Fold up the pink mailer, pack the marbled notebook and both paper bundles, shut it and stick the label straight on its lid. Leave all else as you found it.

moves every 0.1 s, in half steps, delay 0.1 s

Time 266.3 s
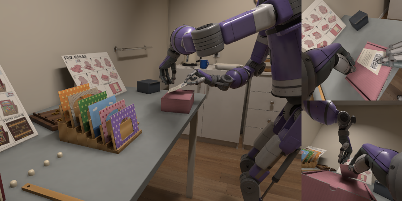C515 R549551536413544478452413515000t515542623i517553625m506545562r490543555e661536586 L527548526518598488567479429006t515464625i521443626m504443625r487442622e548496440

hold
R502502500
hold
hold
R504512500
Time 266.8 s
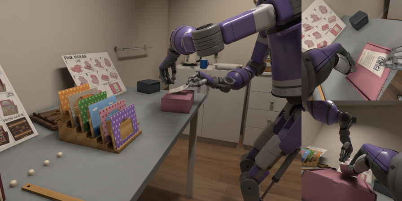C515 R551553535413544478452413515000t515542623i517553625m506545562r490543555e662536586 L527548526518598488567479429006t515464625i521443626m504443625r487442622e548496440

R506522498 L502502504
R506524498 L515510521
R506522500 L528520538
R506514500 L533526548e498514540
L533526546
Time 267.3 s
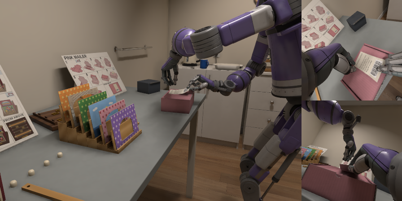C515 R552559535413544478452413515000t515542623i517553625m506545562r490543555e662536585 L531551532518598488567479429006t515464625i521443626m504443625r487442622e548498444

L528526538
L526530531
L517530521
L511530513
L506528506
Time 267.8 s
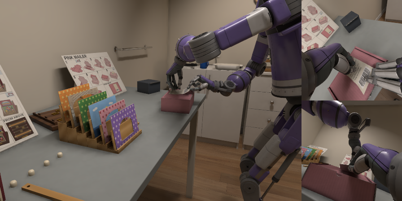C515 R553559535413544478452413515000t515542623i517553625m506545562r490543555e662536585 L537558540518598488567479429006t515464625i521443626m504443625r487442622e549503452

L506526500
L502514498
hold
R500500500
Li500497501m500498501
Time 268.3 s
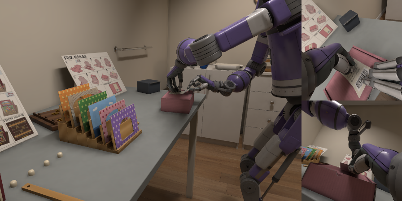C515 R553559535413544478452413515000t515542623i517553625m506545562r490543555e662536585 L538562541517598489567480429004t515464625i521445625m504444625r487442622e550505453

Li500496501
L502510496
Li500495501m499498501
L502512496
Lm499497501
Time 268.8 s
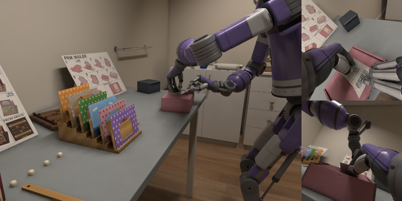C515 R553559535413544478452413515000t515542623i517553625m506545562r490543555e662536585 L538562541517598489567480428004t515464625i521445625m504444625r487442622e550505453

Lt500499500i501494502m500497502
Lm500496502
Li501493502
hold
Rt501504499i501495498 Li501492502m500495502
Rt500501500i500498500 Lm500495503
Rt500499500i500501500
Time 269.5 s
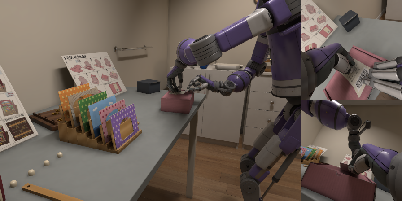C515 R553559535413544478452413515000t515541623i517553625m506545562r490543555e662536585 L538562541517598489567480429004t515463625i521445624m504444624r487442622e550505453

Rt500499500i500501500 L502512498i500492503m500495503
Rt500498500i500502500 Li500492503
Rt500498500i499503500 Li500491503m500494503
Rt500495500i499506500m500500502r500499502
Rt500494500i499506500r500499505
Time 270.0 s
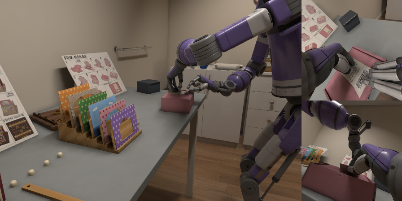C515 R553559535413544478452413515000t515538624i516555625m506545562r490543555e662536585 L538562541517598489567480429004t515463625i521445625m504444625r487442622e550505453

Rt500493500m500499507r500499505 L500512496i501490503m500494503
Rt501494500i500503500m500499504r500499505 Lm500493503
Rm500499507r500499505 Li501489503
Rm500500505r500499504
Ri500500501m500500505r500499503
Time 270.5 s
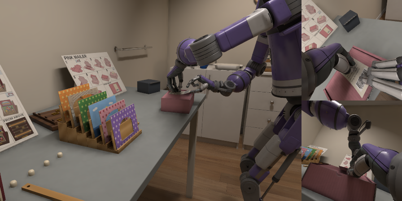C515 R553559535413544478452413515009t515529624i516562625m507543571r490541564e662536585 L538562541517598489567480428004t515463625i521444625m504444625r487442622e550505453

Rt501501501 L500512498m499493504
Li501488503
Rt501502501
Rt501502500 Lm499492503
R508500498 L500512496i501489502
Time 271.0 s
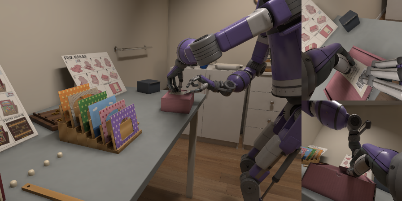C515 R553559535413544478452413515008t515530625i516562626m507544574r490540566e662536585 L538562541517598489567480429004t515463625i521444626m504444626r487442622e550505453

R518500495
R524500493t501502499 Li501489502
R527498490t502503499 Lm500493503
R529498490t503503499
R527498490 L498510496
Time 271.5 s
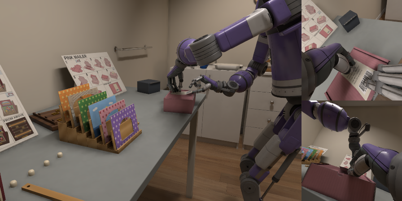C515 R557559533413544478452413515007t512530625i516562626m507544574r490540566e664536585 L538562541517598489567480428005t515463625i521443625m504443625r487442622e550505453

R518500497t501501500
Li500491502
R498502500 L498512498
Li500492502
hold
hold
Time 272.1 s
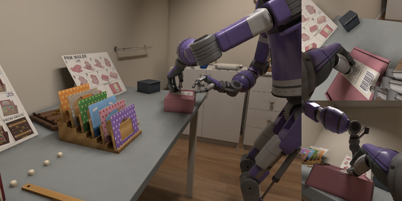C515 R560559532413544478452413515005t515532624i516562626m507544574r490540566e667535585 L538561541517598489567480428006t515463625i521442625m504443625r487442622e550505453

R496502502
Li500493503
hold
Li501493502
Lm500494502
hold
R503494514
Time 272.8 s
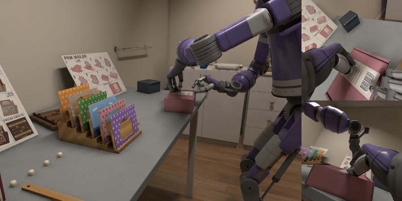C515 R560559532413544478452413515005t515532624i516562626m507544574r490540566e667535585 L538561541517598489567480428005t515463625i521443626m504442626r487442622e550505453

R510486539
R507482558504506494500t500501500i500499500 Li500492501m500495502
R491484555509514485500 L500514496
R478490541513520479500t500502499i500497499e512500497 Li500493501
R470494530513522477500t500506498i501493498m500500499r500500499
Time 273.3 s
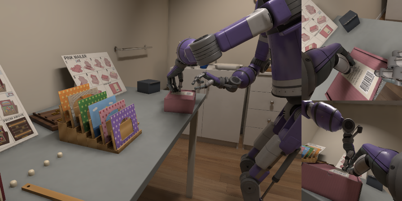C515 R561556542415549483449416515005t515533624i516561626m507544574r490540566e671531590 L538562541517598489567480428005t515463625i521443625m504443625r487442622e550505453

R465498522513522475500t499500500i500499500m499500500r500500501
R463500518513522475500t500503499i500497499m500500499r500500499
R463504516515522477500t500498501i500501501m500500501r500500501 Li501494502
R461510516515522477500i500501500
R469516512511518479500t500502500i500497499m500500499r500500499
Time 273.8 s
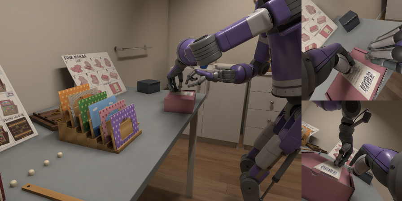C515 R552556550426567506435426517000t515536623i516556625m506544574r490540565e666536585 L538562541517598489567480428006t515463625i521442625m504443625r487442622e550505453

R478522507507512486500t500501500i500499500m499500500r500500501 Lm499495503
R488526505506506492500i500501500m499500500r500500501
R496528502t500504499i500497499m500500499r500500499 Li500494502
R500520502t501507498i501494498m501500497r500500497 Lm499495503
R500512500r500500497 Li500495502
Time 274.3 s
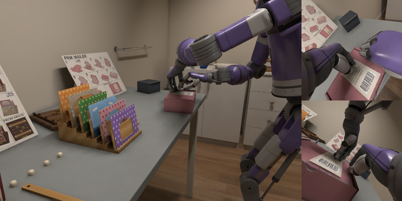C515 R548562552435574518429433519000t515539623i516555624m506544574r490540566e660539581 L538562541517598489567480428005t515463625i521442625m504443625r487442622e550505453

Rt500501500m500500497r500500497 L500512496m500496503
Rm500500497r500500497 Li501495502
Rm500500497r500500497
R498506502m500500497r500500497
R498508502i500495499m500500497r500501497
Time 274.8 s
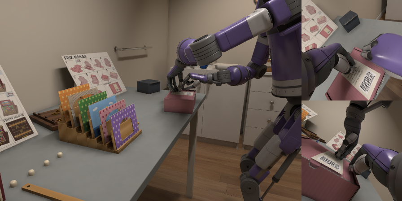C515 R548563552435574518429433519000t515543622i517554624m507544569r490540561e660539580 L538561541517598489567480428005t515463625i521443626m504443626r487442622e550505453

R498510502i500496499m500500497r500501497
Ri501495498m500500497 Lm500496502
R496510502i501495498m500500497r500501498
Rt500499500m500501498
Rr500501499 Li500495501
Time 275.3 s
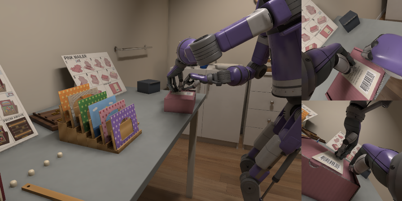C515 R548563552435574517429433519000t516544621i517555625m507544564r490542556e660539580 L538561541517598489567480428005t515463625i521443626m504443626r487442622e550505453

Rr500501499
Ri501495499
R498510502t500498501i501496499 L502512500498492496500
L505510510498478496500i501495501m499496502
R498512502 L515510513500470496500
L533508508500472496500i501495501m500495502
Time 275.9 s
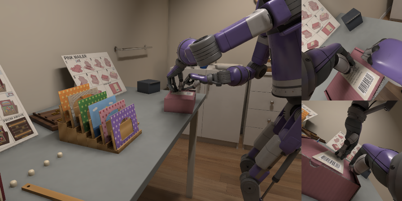C515 R548563552435574518429432519000t515545621i517555625m507545563r490543555e660539580 L538561542519598490574479436005t515463625i521443626m504443626r487442622e550506455

Rt500497501 L546508499500478496500m500496501
R496510502500502498500 L552508493500482498500i500497500
R496512502t500496501 L551508489498484498500i500499500
L549506487498486498500
Ri501496498 L547506487498486498500i500501500m500499500
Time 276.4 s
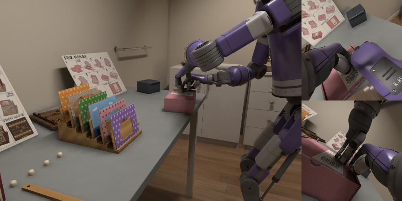C515 R548563552435574518429433520000t516546620i517556625m507545563r490543555e660539580 L550561542521598494584479451008t515463625i521439626m504440626r487442622e553511456

L547506487498486498500i500502500m501500500
L535506480500490498500i500502500m501501500
R498512502t500495501i500496499 L512506467i500502500
L494506458i499502499m500501500
L487504457m499501500
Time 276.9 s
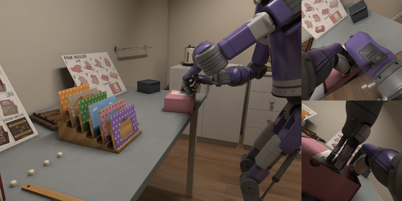C515 R548564552435574518429433520000t516546619i517556625m507545563r490543555e660539580 L558562536522598497588479458006t515463625i521443626m505442625r487442622e555514453

R498512500 L480504467
L469504488
L460506504
R498512502t500494503 L457506511i501499501
L459504510i501497502
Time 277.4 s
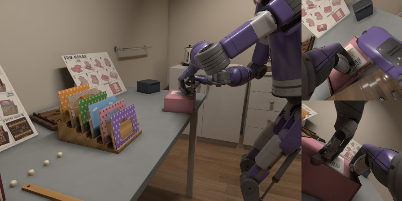C515 R548564552435574518429433520000t516546618i517556625m507545563r490543555e660539580 L551563532522597496588478458002t515463625i520446624m504446624r487442622e555513447

L457504511m500495503
Ri501496499 L457506511i501494502
L457506511i501493502m500494503
L457506511i501492503
L457506511i500491503m500492504
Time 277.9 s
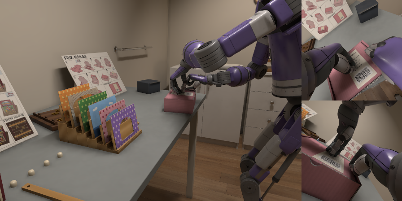C515 R548564552435574518429433520000t516547618i517556625m507545563r490543555e660539580 L540562535522597496588478458001t515463625i521447624m504446624r487443621e553511450

L466508508i500490503m500492504
L482508503i500489503m500491504
Li501488503
Li501488503m499490504
R496512500 Li501488503m499490504
Li501488503m499490504
Ri500496499 Li501488503m499490504
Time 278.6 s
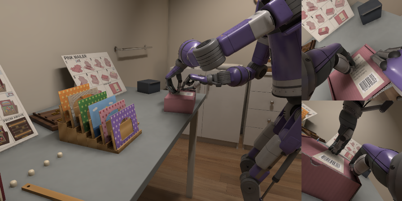C515 R548564552435574518429433520000t516547618i517556625m507545563r490543555e660539579 L535562536522597496588478457003t515463625i521445625m504444625r487443621e552510452

R496512502 Li501488503m499489504
Li501488503
Li501487503
Rt500492503
hold
R496510502 L494510500t500502500i501486503m500488504r500498500
R496494502t500491503i501499499m500500502r500499502 L494492498t500503500i501484502m500486503r500497500
R498474502t499485504i499505500m500499505r500498506 L496472496t500502500m500487503r500499500
R502456508t499482504i499511502m500499509r500499507 L497456488t500506500i501486500m500487501r500495500
R509446515i498510502m500500506r500500507e502482530 L499446476t500503500i500504499m500502499r500497500
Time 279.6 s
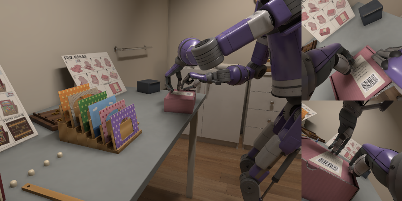C515 R548560552436575518428433520000t515536621i517559625m507544567r490541559e660539580 L534558536522597496588478458021t515465625i522429627m504430628r487440621e552509451

R518452533t500490502i498510501m500501504r500499505 L495454452t500507500i499505499m500503498r500493500
R523456553t500498501i499503500m500500502 L488464431t500504500i499507499m500506498r500496500
R530462566t500495501i499506500 L487472413t500508500i499498499m500498499r500493500e505472418
R534466572t500499501i500502500m499500501r500500501 L489476409t500502500i500501499m500501499r500499500e511468413
R537468576t500494500i500507499m499500501 L489476409t500506500i500495500m500495500r500494500e519466415
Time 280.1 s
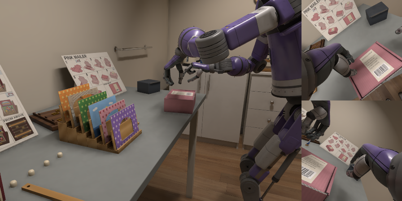C515 R554548565436574518428433520018t515524624i515571627m507544573r490540566e665532592 L532547519522597496588479458028t515474625i521432626m504432626r487431621e551502437

R534468572t500492500i500509500 L487476409t500501500i500499500m500499500r500499500e525466416
R523480547 L484478407t500506500i500494500m500493500r500493500e529462416
R509494517500500500500 L487480409t500507500i500493500m500493500r500493500
R500500502i500500499 L490484440i500494500r500494500
L497494478
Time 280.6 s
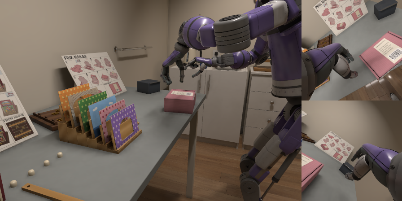C515 R560542577435574517428433520031t515516624i515580627m506544574r490540566e673519604 L528540495522597496588478458042t515482625i521424626m504424626r487424622e558492414

Ri500499499
Ri500499500
Rt501501500
hold
R502500500t500501500i500499500
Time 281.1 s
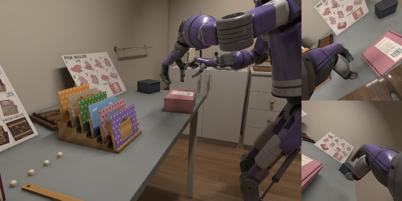C515 R560543577435574518428433520030t515516624i515579626m506544574r490540566e673519604 L528540494522597496588478458046t515484625i521423626m504423626r487422622e559491412

L500502500
Ri500499499
hold
hold
hold
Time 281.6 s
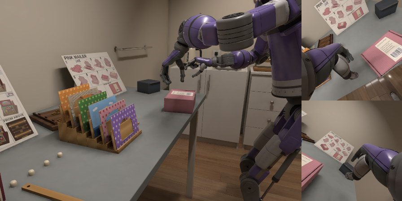C515 R560543577435574518428433520029t515516624i515577625m506544574r490540566e673519604 L528540494522597496588478458046t515484625i521423626m504423626r487422622e559491412

hold
hold
hold
hold
hold
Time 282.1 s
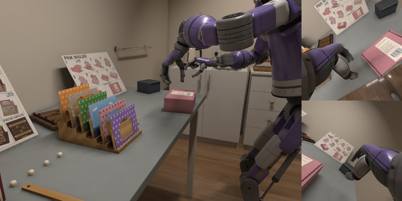C515 R560543577435574518428433520029t515516624i515577625m506544574r490540566e673519604 L528540494522597496588478458046t515484625i521423626m504423626r487422622e559491412

done
